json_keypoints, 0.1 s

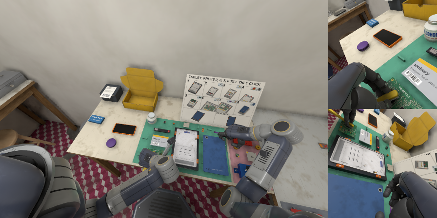R 419 -248 110, 0 0 -100, 42 91 0, 17, tips 17 24 107, 17 69 108, 6 43 74, -10 40 66, -21 39 60. L 313 116 30, 25 -6 -97, -25 -97 0, 8, tips 15 -34 124, 24 -56 126, 6 -57 125, -10 -43 56, -22 -42 51. Base. Camera 107 14 696, 62 11 -78, 18 -98 0
{"right": {"points": [418.9, -248.4, 229.6, 411.0, -265.1, 109.6, 426.5, -231.7, 109.6], "thumb": [17.1, 24.4, 106.5], "index": [17.0, 69.2, 107.6], "middle": [6.0, 43.4, 74.3], "ring": [-9.8, 40.2, 66.0], "little": [-21.4, 39.1, 59.6]}, "left": {"points": [282.9, 122.9, 146.3, 309.2, 102.2, 30.2, 316.0, 128.9, 30.2], "thumb": [15.2, -34.2, 124.3], "index": [24.1, -56.2, 125.8], "middle": [5.7, -57.3, 124.8], "ring": [-9.9, -43.0, 56.0], "little": [-21.7, -41.6, 51.2]}, "base": [0.0, 0.0, 0.000]}

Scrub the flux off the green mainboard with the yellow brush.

{"right": {"points": [418.9, -248.7, 229.6, 410.9, -265.5, 109.6, 426.6, -231.8, 109.6], "thumb": [17.1, 24.1, 106.2], "index": [16.7, 68.7, 107.5], "middle": [6.0, 43.8, 74.4], "ring": [-9.8, 40.3, 66.2], "little": [-21.5, 38.7, 59.2]}, "left": {"points": [272.3, 109.1, 145.0, 299.2, 92.2, 28.8, 304.1, 111.6, 28.9], "thumb": [17.8, -54.9, 117.0], "index": [21.6, -44.8, 121.5], "middle": [5.3, -49.0, 120.7], "ring": [-10.1, -43.3, 55.7], "little": [-21.0, -40.7, 52.0]}, "base": [-0.2, -0.1, 0.000]}
